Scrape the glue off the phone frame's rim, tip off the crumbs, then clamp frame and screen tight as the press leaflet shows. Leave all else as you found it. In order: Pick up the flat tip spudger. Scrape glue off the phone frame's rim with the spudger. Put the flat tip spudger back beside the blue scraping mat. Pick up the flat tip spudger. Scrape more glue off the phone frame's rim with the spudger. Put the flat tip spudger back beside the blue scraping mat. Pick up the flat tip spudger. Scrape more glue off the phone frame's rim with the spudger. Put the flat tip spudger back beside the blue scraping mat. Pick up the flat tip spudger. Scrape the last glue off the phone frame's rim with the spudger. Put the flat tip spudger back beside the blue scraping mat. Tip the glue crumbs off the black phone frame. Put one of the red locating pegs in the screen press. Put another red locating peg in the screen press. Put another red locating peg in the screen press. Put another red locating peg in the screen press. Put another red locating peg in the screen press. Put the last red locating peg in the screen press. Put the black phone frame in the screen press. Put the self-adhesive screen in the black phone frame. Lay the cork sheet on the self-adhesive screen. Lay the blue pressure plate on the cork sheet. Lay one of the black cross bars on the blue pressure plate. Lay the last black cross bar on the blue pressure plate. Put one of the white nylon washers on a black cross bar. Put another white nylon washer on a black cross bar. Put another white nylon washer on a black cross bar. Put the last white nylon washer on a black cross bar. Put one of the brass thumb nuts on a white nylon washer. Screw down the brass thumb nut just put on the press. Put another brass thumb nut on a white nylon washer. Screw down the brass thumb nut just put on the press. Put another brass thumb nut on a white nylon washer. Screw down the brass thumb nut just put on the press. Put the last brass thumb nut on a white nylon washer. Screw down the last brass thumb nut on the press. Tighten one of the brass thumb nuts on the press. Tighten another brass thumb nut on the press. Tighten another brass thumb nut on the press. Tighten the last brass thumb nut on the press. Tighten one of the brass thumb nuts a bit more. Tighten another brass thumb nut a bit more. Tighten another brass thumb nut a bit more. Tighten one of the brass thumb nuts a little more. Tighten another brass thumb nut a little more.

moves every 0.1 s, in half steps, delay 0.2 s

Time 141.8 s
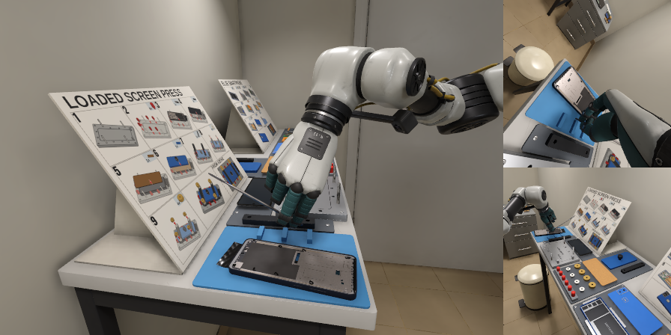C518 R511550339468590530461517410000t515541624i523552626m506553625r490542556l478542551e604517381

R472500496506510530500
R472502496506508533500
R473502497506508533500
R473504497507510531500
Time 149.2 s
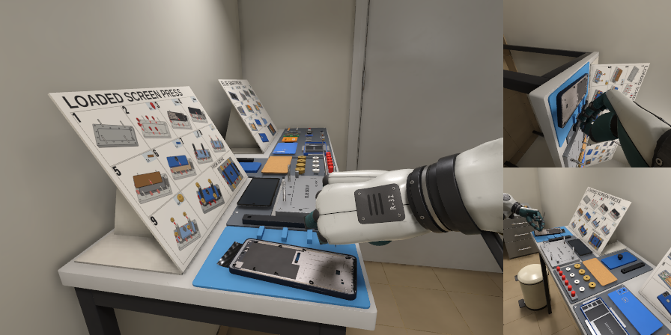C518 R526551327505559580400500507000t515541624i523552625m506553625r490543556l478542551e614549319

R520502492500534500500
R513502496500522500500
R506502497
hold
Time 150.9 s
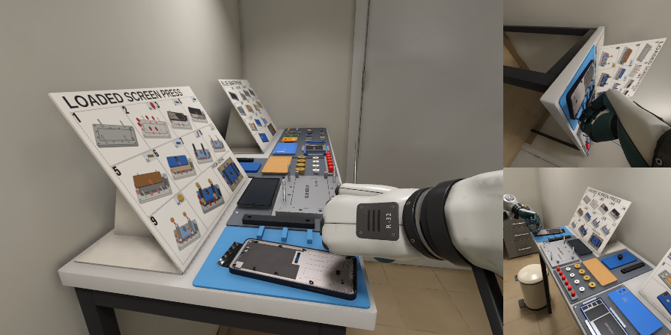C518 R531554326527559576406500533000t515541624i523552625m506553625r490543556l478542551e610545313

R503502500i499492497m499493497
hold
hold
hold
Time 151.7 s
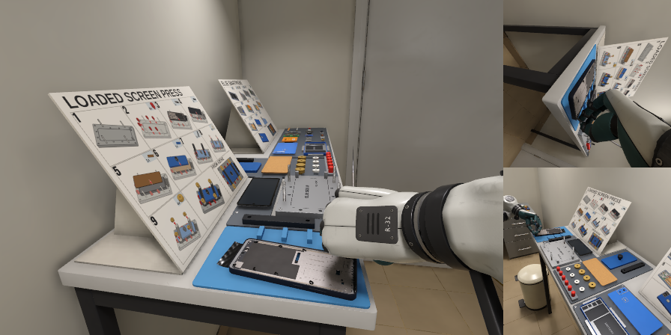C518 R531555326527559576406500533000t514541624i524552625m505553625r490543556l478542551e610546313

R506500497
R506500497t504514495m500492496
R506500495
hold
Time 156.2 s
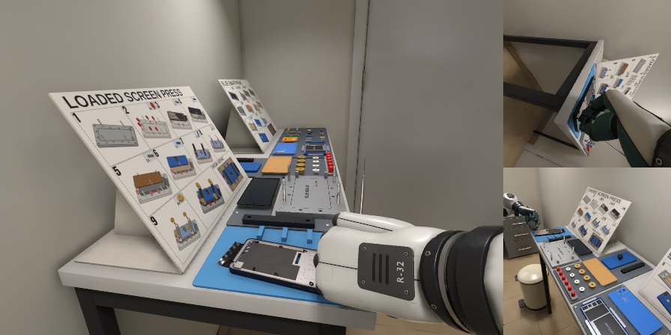C518 R526555311528559576406500534000t516541624i524552625m506552625r490543556l478542551e606538300

R501484501
hold
hold
hold
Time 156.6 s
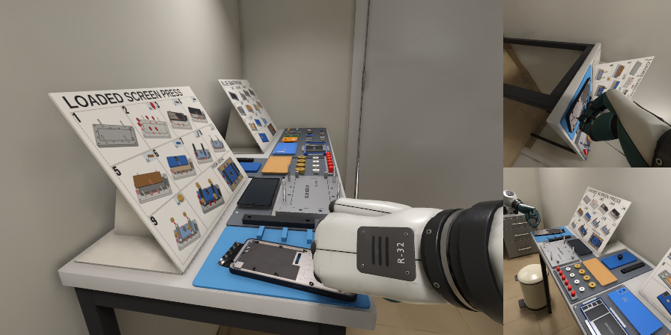C518 R525551311525559577405500531000t516541624i524552625m506552625r490543556l478542551e606538301

Rt502515494i498492497m499493496
hold
hold
hold
hold
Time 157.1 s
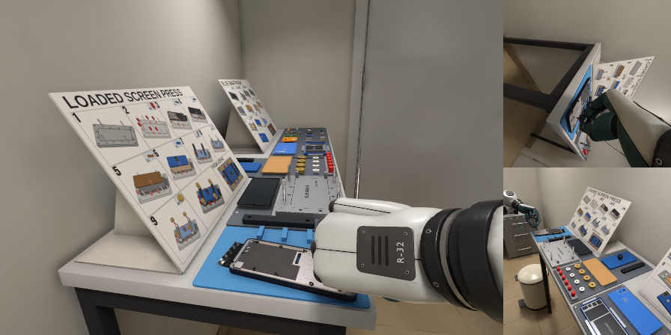C518 R525551311525559577405500531000t516541624i524552626m506552625r490543556l478542551e606538301

R500494508493486495500
R498490518486472491500
R499490523482468489500
R499490523482468489500
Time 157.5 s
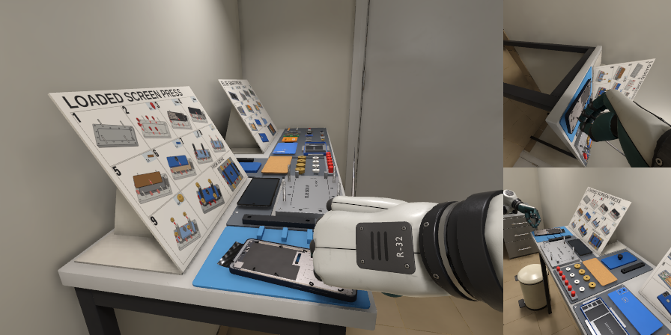C518 R525551312521561577403504524000t516541624i524552626m506552625r490543556l478542551e606539302

R498490521484468488500
R498490521484466488500
R499492523482466487500
R499492523482468487500
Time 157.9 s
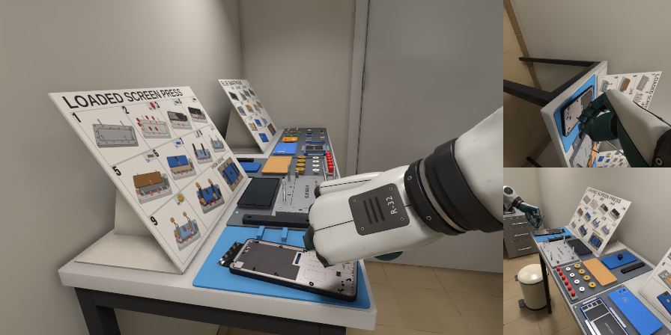C518 R523550317509569572401514500000t516541624i524552626m506552625r490543556l478542551e608543310

R499492523484468488500
R500494524484468488500
R502494523482468489500
R502494523481468488500
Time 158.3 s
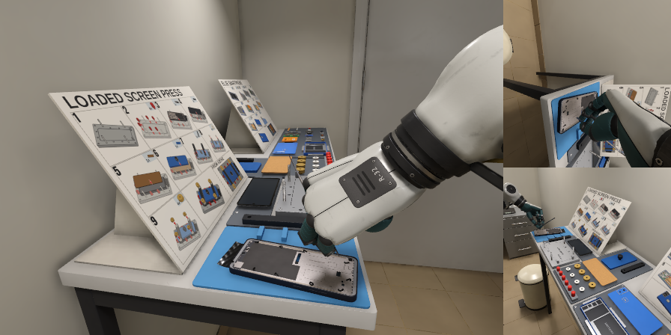C518 R522550322499577564406521474000t516541624i524552626m506552625r490543556l478542551e607545322

R503494521482466487500
R503496521482466487500
R506498521482468487500
R506498521481468488500
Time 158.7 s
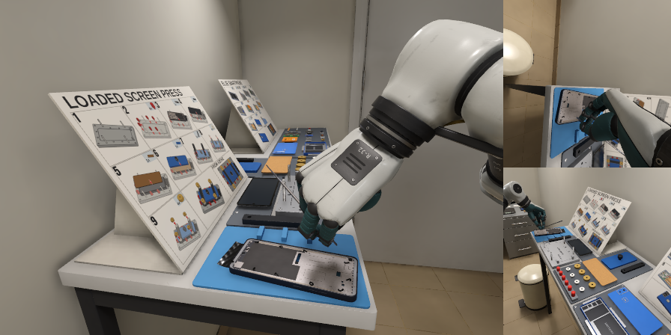C518 R522550326493585553417524449000t516541624i524552626m506552625r490543556l478542551e605543340

R506500521481468488500
R506500521481468488500
R508502520482468487500
R508502520482468487500
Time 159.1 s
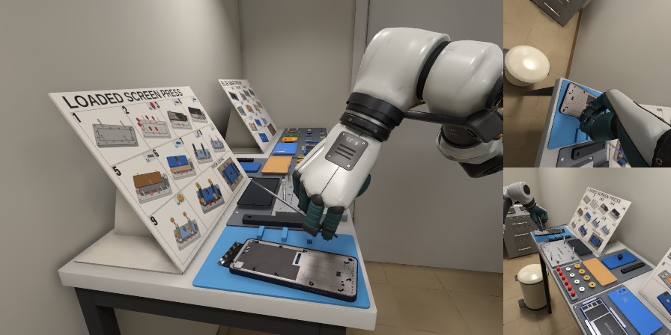C518 R523551330490591540434524429000t516541624i524552626m506552625r490543556l478542551e604533364

R508504520481468488500
R506504521479466486500
R506504521479468486500
R506502521481468488500
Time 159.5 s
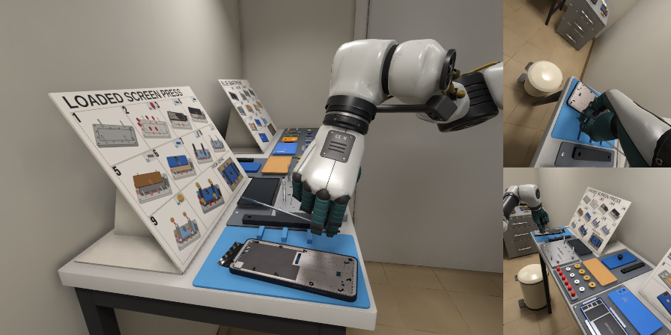C518 R524552334491596526455519413000t516541624i524552626m506552625r490543556l478542551e605516383

R509504522482468489500
R509506519484470488500
R507508510489480491500t501514494
R504512502494492497500
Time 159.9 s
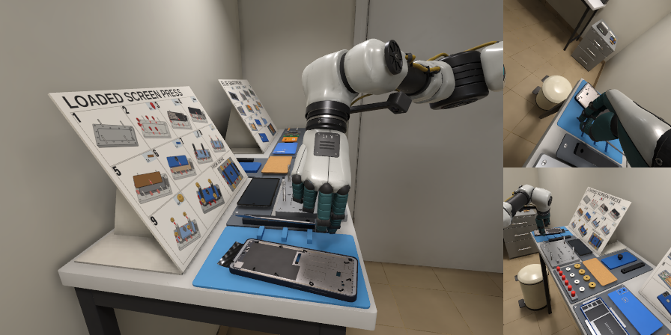C518 R526554338495599511479510403000t516541624i524552626m506552625r490543556l478542551e604506388

R504512499
R506510500
R503504500
hold
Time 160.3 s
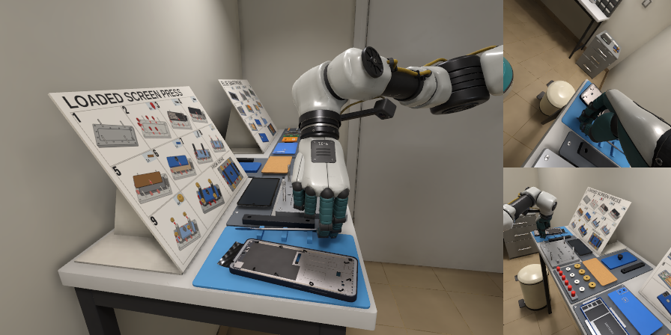C518 R526557339497600507485507401000t515541624i524552625m506552625r490543556l478542551e603508387

R501498499
hold
hold
hold
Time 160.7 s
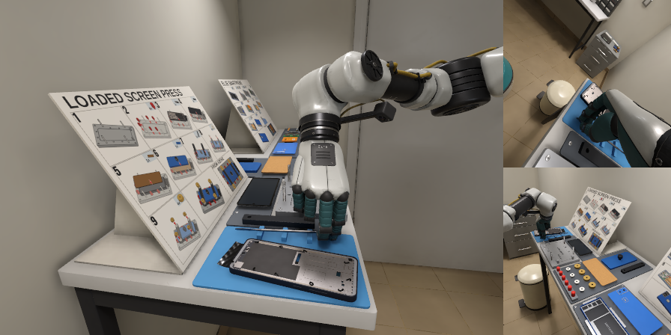C518 R526558339497600507485507401000t515541624i524552625m506552625r490543556l478542551e603509386

hold
R503498500
hold
R503500500t502511496i499494498m500495497
R504498499t501504499i500498499m500498499
R504496499t500499500i500501500m500501500
Rt500497500i500504500m500503500
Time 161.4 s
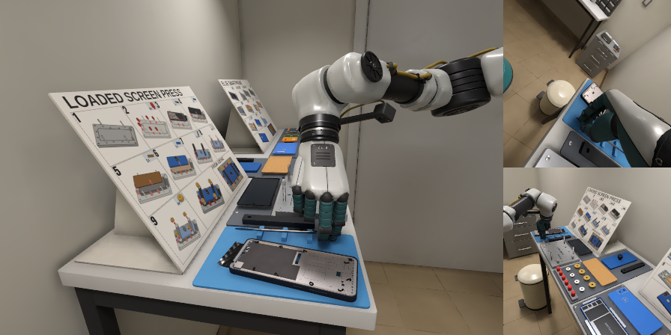C518 R526558339497600507485507401000t515541624i524552625m506552625r490543556l478542551e603509386

Rt500495500i500506500m500505500
Rt500495500i500508500m500506500r500498504l501498502
Rt500497500i500505500l500499503
Ri500503500r500498507l501498506
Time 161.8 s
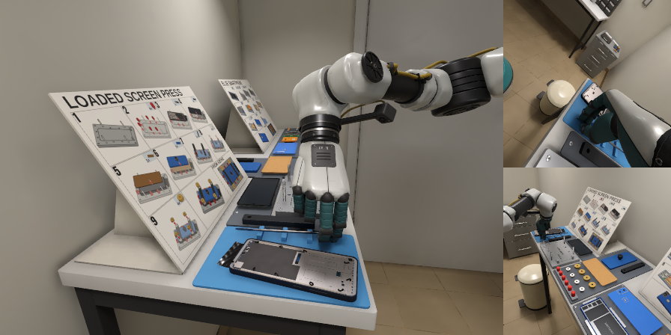C518 R526558339497600507485507401003t515537624i524555625m506555625r490543556l478542551e604509386

Ri500502500r500500504
Rr500500502l500500502
Ri500500501r500500502l500500502
Rr500500502
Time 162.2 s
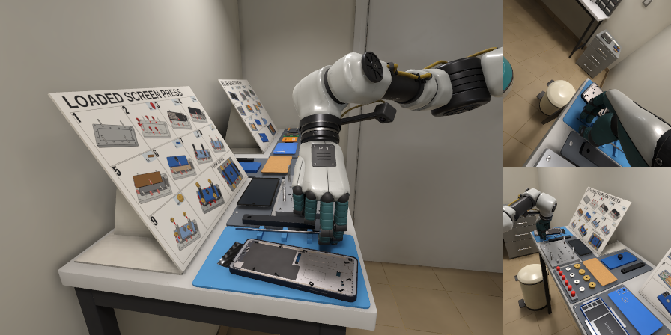C518 R526558339497600507485507401010t515534624i524560625m506559625r490541562l479539556e604509386

Rr500500502
Rr500500502l500500501
R501486499500502500500t500495500i500506499m500506500
R500468497499506499500i500507499l501500501
R497454494496512498500t500489500i500512499m500511500
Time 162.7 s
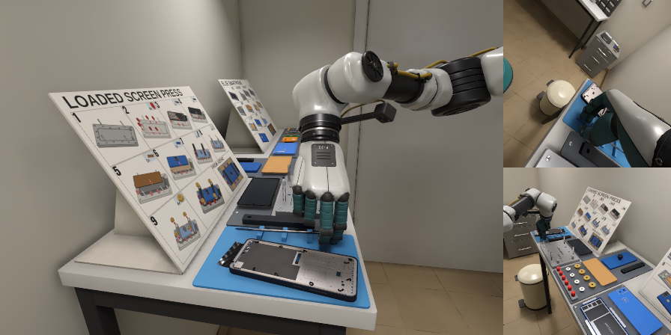C518 R526558339497600507485507401010t515534624i524560626m506559625r490541565l478539559e604509386

R492450491494520500500t500482500i500517500m500517500
R484454482492526500500t500489500i500509500m500510500
R472460469490528498500t500483500i500515500m500516500
R459474459493522498500t500493500i500506500m500507500
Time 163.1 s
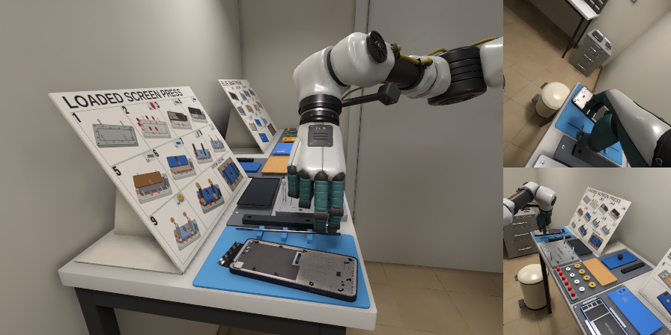C518 R524549337499600504474504404041t515519624i524576625m506575625r490541566l479539559e603504389

R451490450497512500500t500484500i500516500m500516500
R454500450t500487500i500512500m500512500
R466502458i500510500m500510500
R480502472
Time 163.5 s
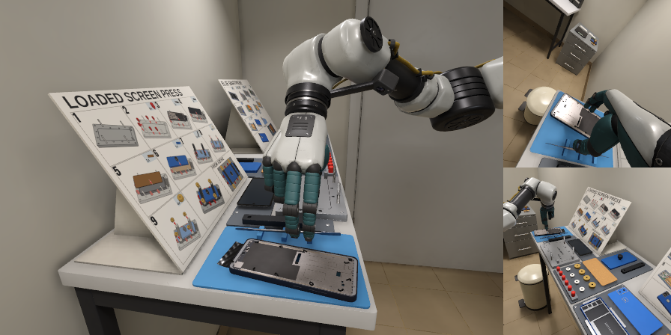C518 R515546329500600500461500408071t515504625i524590625m506590625r490541566l479539559e598514377

R491498487
hold
R501496499
hold
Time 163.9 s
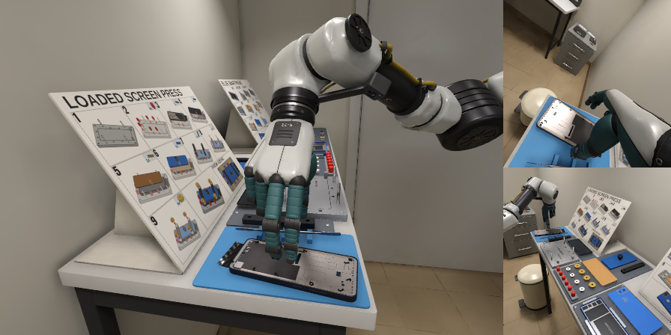C518 R511546324500600500462500408085t515497624i524597625m506596625r490541566l479539559e593520364

hold
hold
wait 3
R504522499
R504546499
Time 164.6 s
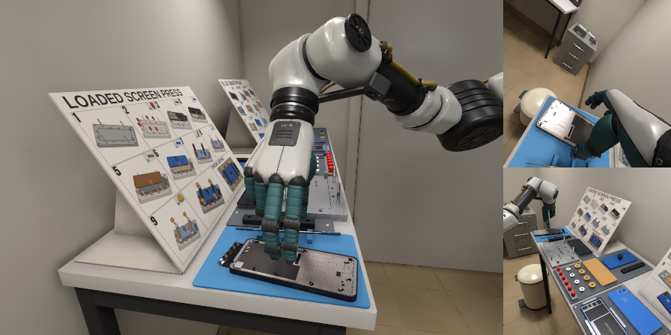C518 R511547324500600500462500408085t515497624i524597625m506596625r490541566l479539559e592520364

R504550499
R503536500500500500500
R504526499
R503516500
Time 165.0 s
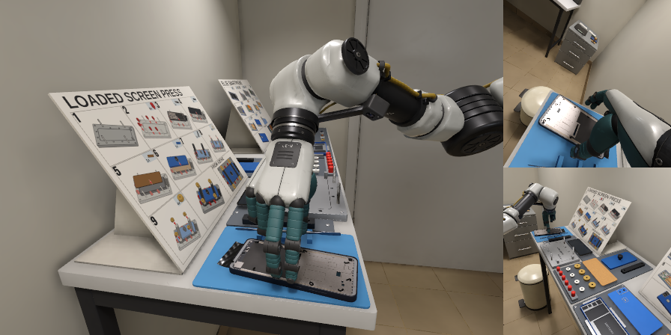C518 R511554324500600500462500408085t515497624i524597625m506596625r490541566l479539559e594522363

hold
R503500500
hold
Rt500511500i500489500m500489500
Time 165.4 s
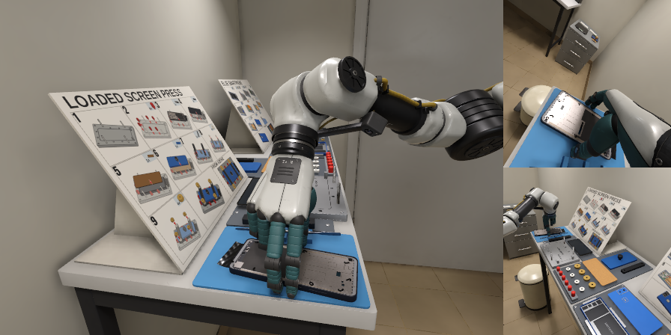C518 R511558324500600500462500408085t515497624i524597625m507597625r490541566l479539559e595524363

Rt500505501i500497501m500497501
R503500500t500510501i499495501m500493501r500500498l500500498
Rt501516500i499494500m499492500r500500497
Rt501517500m499491500l501500497
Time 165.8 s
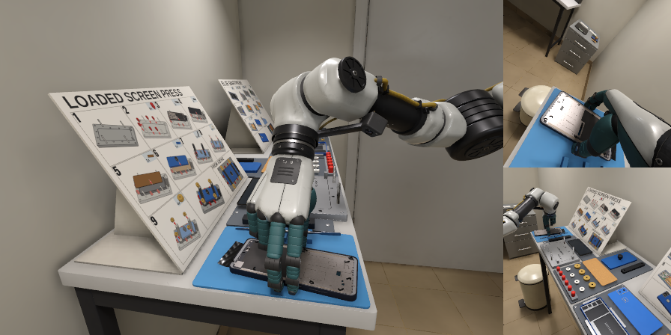C518 R511558323500600500462500408076t515502625i524592626m507593625r490541566l479539559e595524362

Ri500493500r500500497
Rt501516499i500491500m500491499r500500497l501500498
Rl500500498
R503502500r500500497l500500498
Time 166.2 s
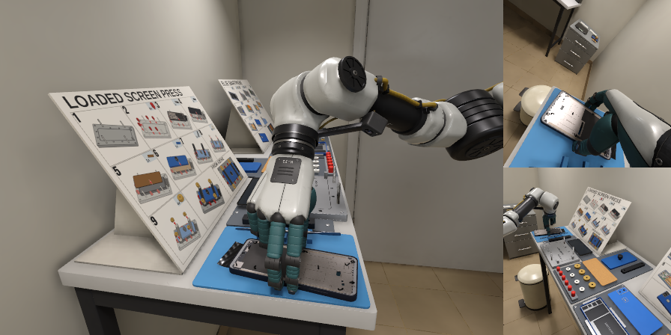C518 R511558324500600500462500408071t515505625i524590626m506591625r490541562l479539556e594524362

Rt500518499i499490500m500491500l500500498
hold
R503498500r500501497l500501498
R504480502
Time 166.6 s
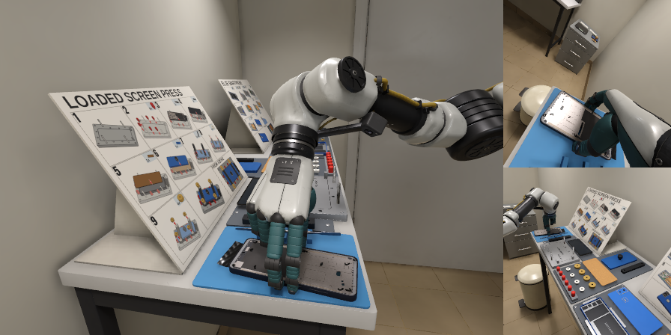C518 R511558324500600500462500408070t515504625i524589625m506590625r490540559l479540554e594524362

R504460510501498499500
R504456537509494498500
R504468567516490496500t501518499m500491499r499501499l500501499
R506482587520486495500
